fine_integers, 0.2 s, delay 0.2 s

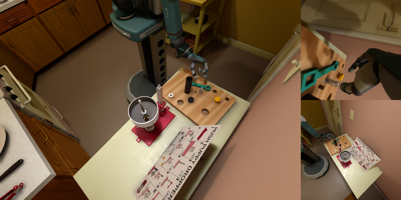R 0 586 107, 46 66 -60, -82 57 0, 20, tips 15 22 124, 15 71 126, 7 44 74. Base. Camera 518 873 788, -26 -46 -85, -76 64 -11
8,58555,10750,-10490,20049,5211,2013,1493,2233,12412,1504,7114,12550,659,4378,7440,0,0,0

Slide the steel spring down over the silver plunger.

328,59046,10220,-10391,20100,5176,2035,1508,2221,12411,1496,7163,12548,653,4377,7361,-6,0,-2
